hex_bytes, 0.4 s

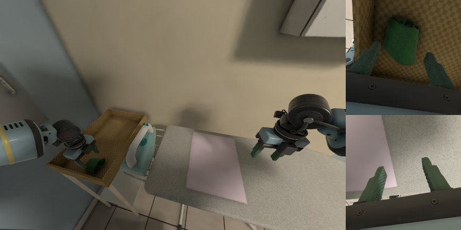R 336 388 228, -1 100 0, 99 1 -14, 60. L -416 544 303, -1 100 0, 23 0 97, 74. Base. Head 2 40. Camera 1391, 0 65 76, 100 0 0

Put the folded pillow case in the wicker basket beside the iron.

8008008008008008007386C87483A57FF7F29E3546800800800800800
